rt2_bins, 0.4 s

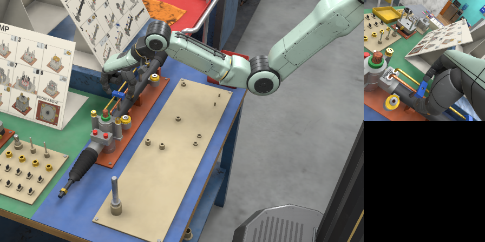R 743 136 1049, 0 0 -100, 100 -3 0, 30, tips 19 22 148, 19 90 150, 8 53 89, -13 49 80. Camera 276 1249 2034, 16 -72 -68, -96 -26 5

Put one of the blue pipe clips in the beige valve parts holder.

0 128 128 128 128 128 128 219 128 137 128 129 119 128 128 128 128 128 128 128
